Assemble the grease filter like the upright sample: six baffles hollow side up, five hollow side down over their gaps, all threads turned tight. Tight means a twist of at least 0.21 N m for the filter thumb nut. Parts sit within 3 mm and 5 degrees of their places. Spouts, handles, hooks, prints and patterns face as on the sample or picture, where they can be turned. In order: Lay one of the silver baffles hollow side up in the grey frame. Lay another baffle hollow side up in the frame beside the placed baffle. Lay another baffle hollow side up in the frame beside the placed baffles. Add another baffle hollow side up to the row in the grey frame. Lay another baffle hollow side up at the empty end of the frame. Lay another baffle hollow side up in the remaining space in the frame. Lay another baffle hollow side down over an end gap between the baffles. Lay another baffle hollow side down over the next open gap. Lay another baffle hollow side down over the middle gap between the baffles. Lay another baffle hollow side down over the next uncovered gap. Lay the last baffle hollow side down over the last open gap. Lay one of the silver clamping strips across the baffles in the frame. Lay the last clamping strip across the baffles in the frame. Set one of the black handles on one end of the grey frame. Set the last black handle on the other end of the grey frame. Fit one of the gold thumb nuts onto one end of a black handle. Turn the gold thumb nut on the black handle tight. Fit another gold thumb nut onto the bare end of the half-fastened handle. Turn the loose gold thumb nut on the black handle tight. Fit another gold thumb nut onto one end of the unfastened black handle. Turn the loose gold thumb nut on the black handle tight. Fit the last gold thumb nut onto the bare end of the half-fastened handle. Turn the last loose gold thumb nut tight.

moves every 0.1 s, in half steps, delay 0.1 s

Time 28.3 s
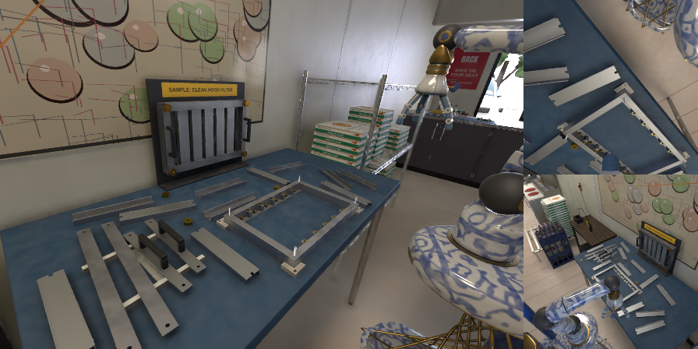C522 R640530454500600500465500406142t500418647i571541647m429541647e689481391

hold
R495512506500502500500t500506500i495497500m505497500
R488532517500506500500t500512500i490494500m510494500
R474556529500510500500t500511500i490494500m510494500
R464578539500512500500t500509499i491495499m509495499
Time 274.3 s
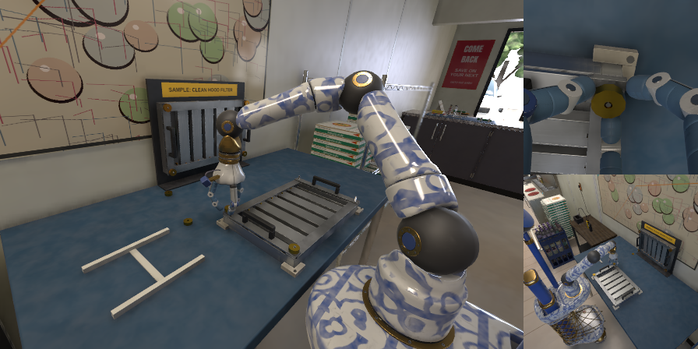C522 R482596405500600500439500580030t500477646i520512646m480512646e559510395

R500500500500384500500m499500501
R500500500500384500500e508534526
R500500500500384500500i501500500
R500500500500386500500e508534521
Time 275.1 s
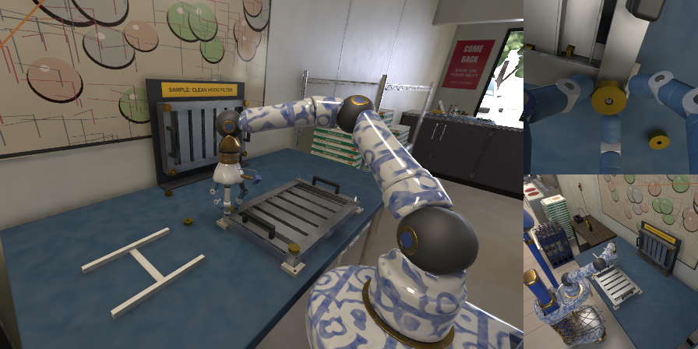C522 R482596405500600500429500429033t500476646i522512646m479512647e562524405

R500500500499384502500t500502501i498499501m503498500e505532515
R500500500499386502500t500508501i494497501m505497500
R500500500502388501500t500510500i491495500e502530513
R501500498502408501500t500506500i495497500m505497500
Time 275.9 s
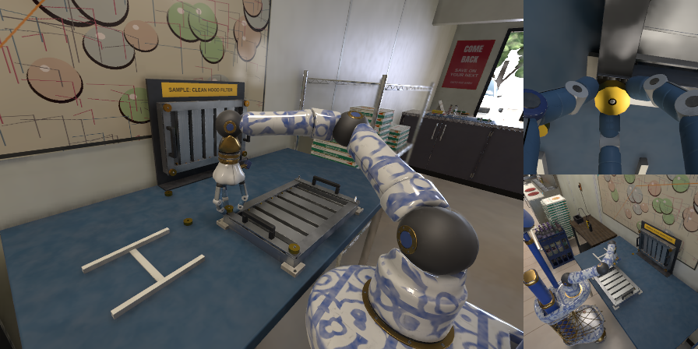C522 R482596405500600500546500411022t500482647i518512648m484508647e562532408

R500500500500500500500
Rt500508497
R500498500500504500500i490491495m508498497
R500498500500524500500
R503498499500548500500e501492498
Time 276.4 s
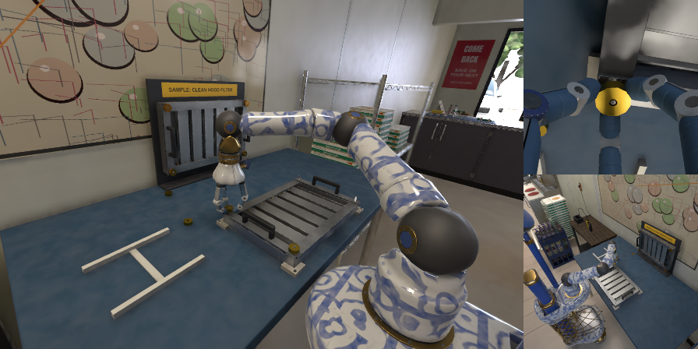C522 R482596406500600500544500410021t500482647i518511647m485509646e562531408

R503498499500578500500
R503500499500604500500t500509496i488492494m508496496e501478491
R501498498500614500500t500510496i487492494m509496496
R501498498498614499500t500511495i486491493m510495495e497472486
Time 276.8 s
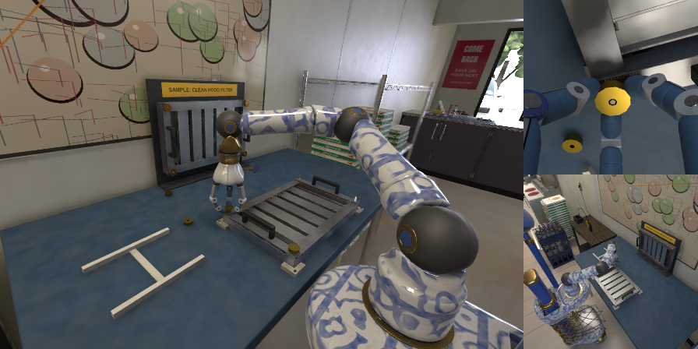C522 R482596406500600501483501401021t500482647i518510647m485509646e563527406

R502498497498616499500
R502498497498618499500e496470483
R500498496500616500500m511496495
R500498496500616500500e494470482
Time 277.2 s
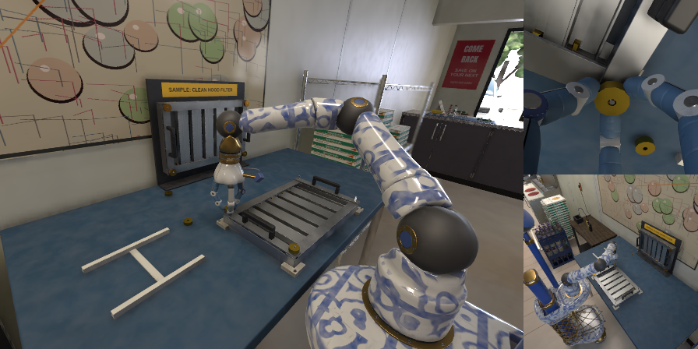C522 R483596406500600500415500448021t500482647i517510647m484508646e562520403

R499498494500616500500
R498498496498614499500
R498498496500616500500e490470478
R496498495500616500500
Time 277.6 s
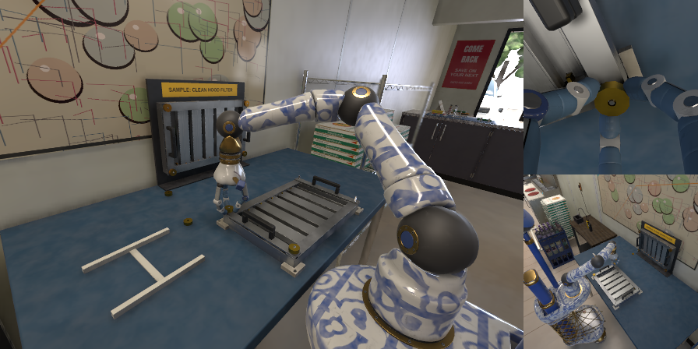C522 R483596406501600500405501530021t500482647i517510647m484508646e560514398

R496498495499616502500
R495498497499616502500e489470472
R495498497500614500500
R495498497500616500500e486474473
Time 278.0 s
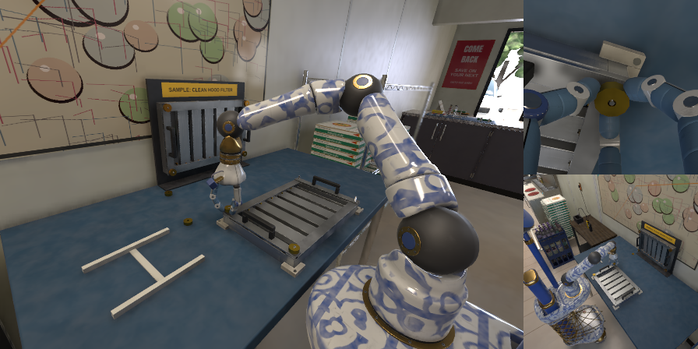C522 R483596406500600500459501591021t500482647i517511647m484508646e557507392

R495498497502618501500
R494498499500616500500i488490493m513497494e485476472
R496498500500616500500
R496498500502616501500e485480472
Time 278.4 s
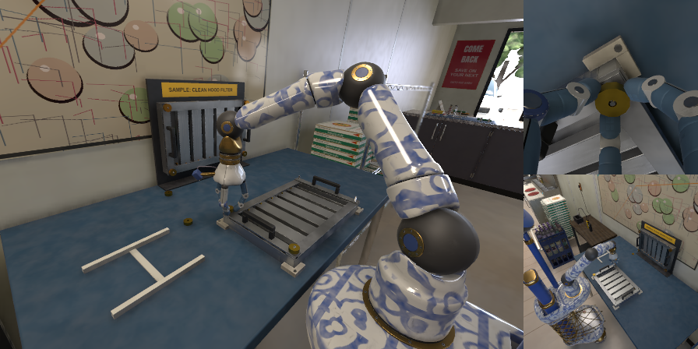C522 R483596405501600500543500590021t500483647i516511647m484509647e554502386

R496498500502616501500
R496498502500612500500t500507497i491492495m509496496
R496496502500594500500t500502499i496497499m503498499
R499498502500564500500t500499500i499500500m499500500e492492486
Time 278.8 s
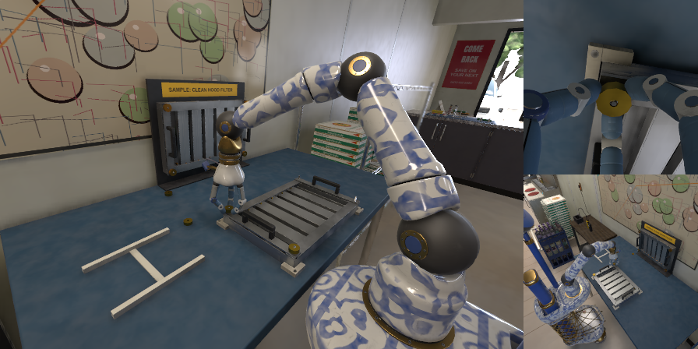C522 R482596405500600500595500530021t500483647i518511647m485510646e550498380

R499498502502512501500t500498500i500501500m498500500
R499498502500464500500t500498500i501501499m498500500
R500498500500422500500t500498500i502501500m498501500e512512522
R500500500500398500500t500494500i505502500m496503500
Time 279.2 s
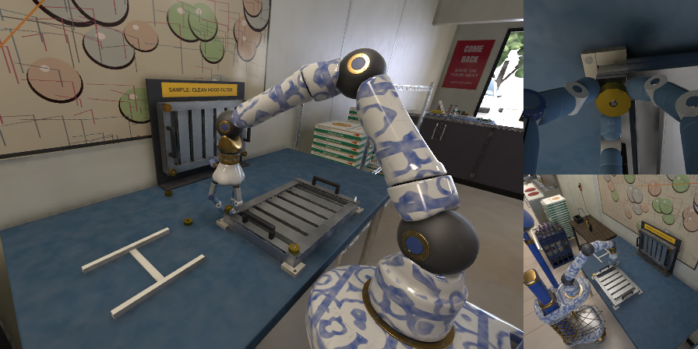C522 R482596405500600500595500532026t500481647i519513647m481510647e551499382

R502500501499386502500i504501499m496503499
R500500500499384502500i502500499m497502499e519522530
R500500500500384500500m499500500
R499500502500386500500i499499500e516524531
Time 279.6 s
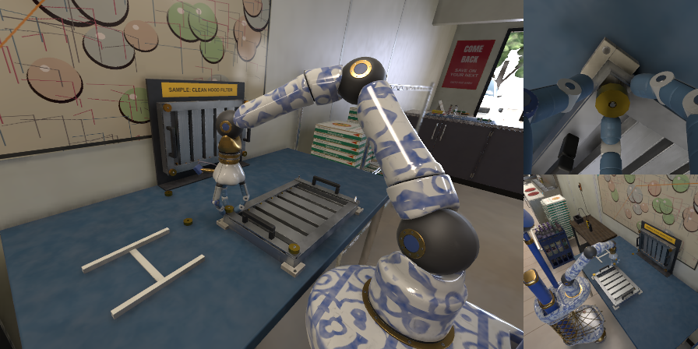C522 R482596405500600500540500592035t500475647i522514647m478513646e555503388

R500500500499386502500
R502500501499386502500e516528531
R500500500500386500500
R500500500500384500500e513532529
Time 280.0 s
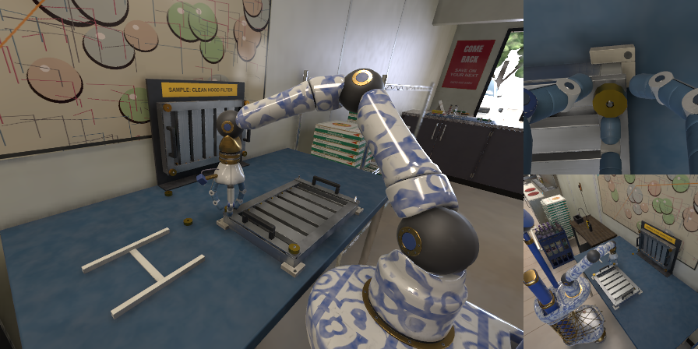C522 R482596405500600500457500590034t500475647i521513647m478513647e558509394

R500500500500386500500
R500500500500386500500e510532525
R498500499500384500500
R500500500499386502500e509532524
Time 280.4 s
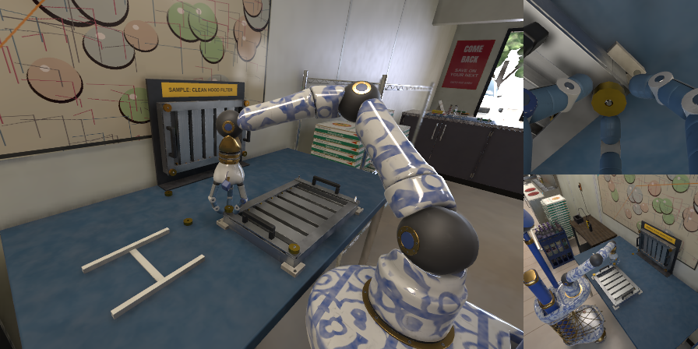C522 R482596405500600500401500517034t500475647i521513647m478513647e560516400

R501500498499384502500
R501500498500384500500e506534520
R500500500502386501500
R500500500500386500500e504532517
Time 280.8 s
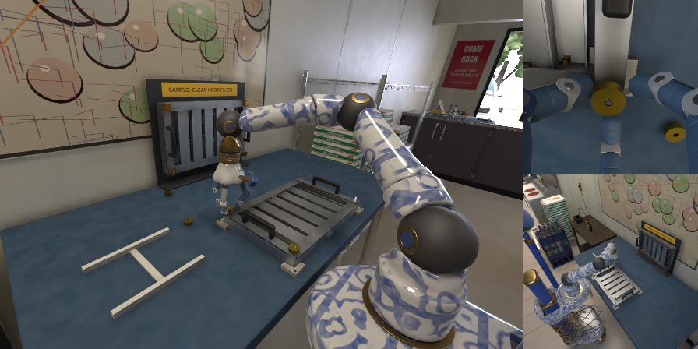C522 R482596405500600500417500445034t500475647i521513647m478513647e562522404

R500500500500386500500
R500500500500384500500t500504500i497498500m503499500e502532515
R500500500502386501500t500506500i493495500m508496500
R500500500500390500500t500506500i494496500m510495500e502528513
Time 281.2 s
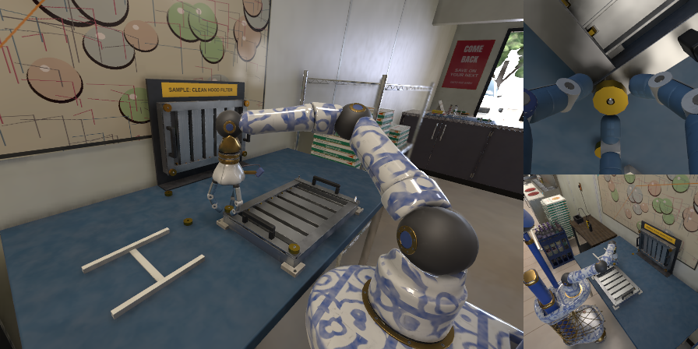C522 R482596405500600500487500401031t500477647i520512647m479512647e563529407

R501500498500410500500t500506500i495497500m505497500
R500500500500432500500t500503499i498498499m502499499
R500500500500464500500t500505497i493495496m506498496
Rt500508496i490492494m511496494
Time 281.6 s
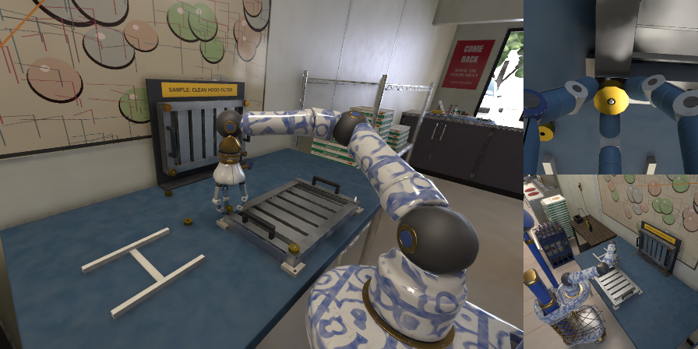C522 R482596405501600500545500411023t500480648i517511648m483509647e562532408

Rt500510496i487491493m513495494
Rt500509496
R500498500500504500500
R500498500500524500500i488491494
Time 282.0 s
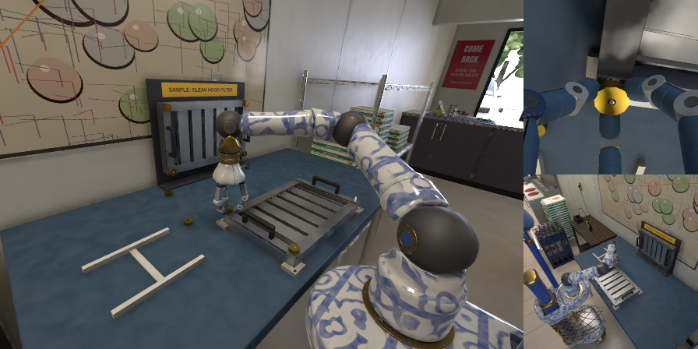C522 R482596405501600500546500411021t500482647i517511647m484508646e562532408

R500500500500548500500m512496495e504494498
R501500498500578500500
R501498498500602500500e501478491
R501498498500614500500
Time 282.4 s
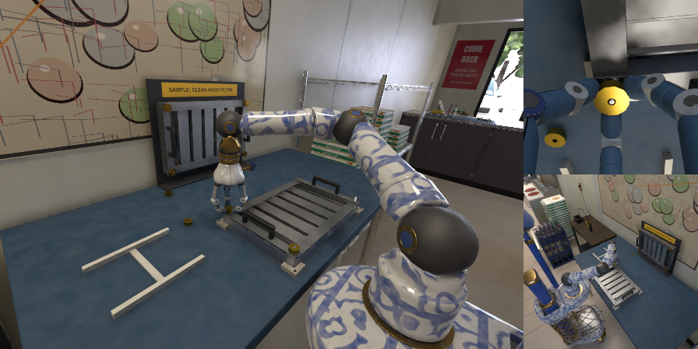C522 R482596405500600500504500400021t500481647i518509647m485509646e562529407

R501498498500616500500e498472487
R501500498500614500500
R501500498498614499500
R502498497498618499500i487494494e494470482
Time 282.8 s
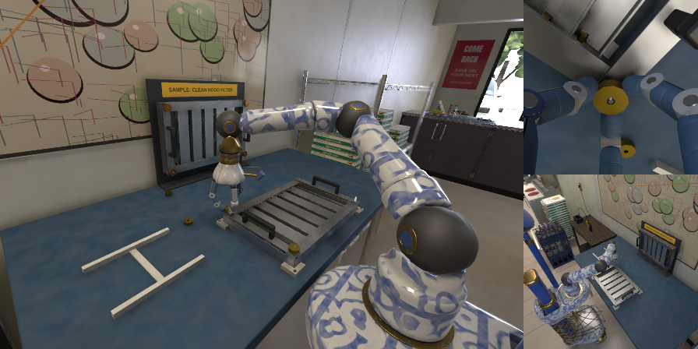C522 R482596406500600500427500431021t500481647i517509647m485509646e562522404

R500498496500614500500
R500498496500614500500e493470481
R499500494498616499500
R498500496498614499500e490470478
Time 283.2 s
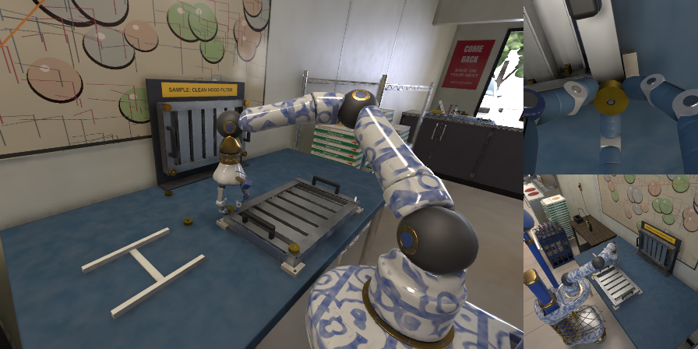C522 R483596406500600500400500509021t500481647i517509647m484509647e561516400

R498498496500616500500
R498498496500616500500e490470475
R496500495500614500500
R496500495500616500500e486474473
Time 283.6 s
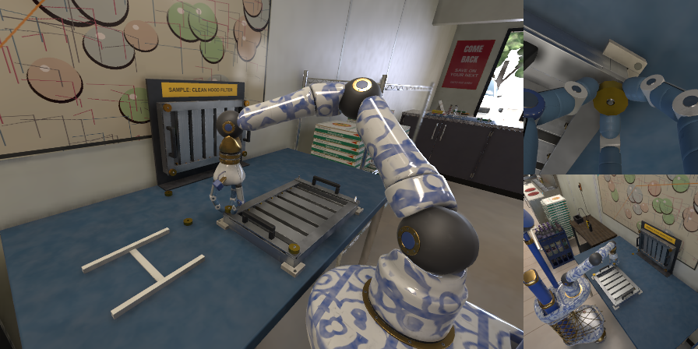C522 R483596406500600500441500581021t500481647i516510647m484509647e558509394

R496498495500616500500
R497500498500616500500m513496494
R497500498500616500500e485476472
R497498498500616500500
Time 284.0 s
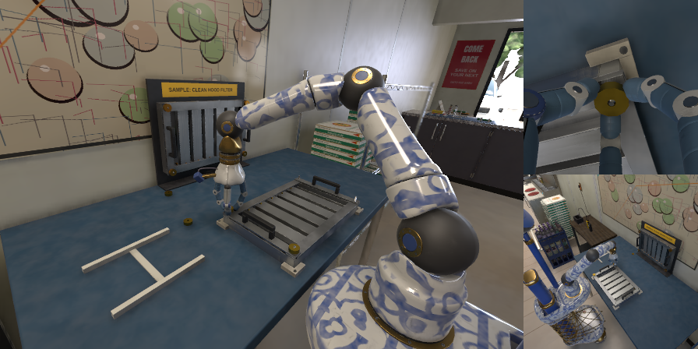C522 R483596405501600500523500597021t500482646i516510647m484509647e555504388

R496500500500614500500e484480473
R496500500500614500500
R496500500502610501500t500506498i491493496m510496496e485484474
R496500500502592501500t500502500i497498499m503499499
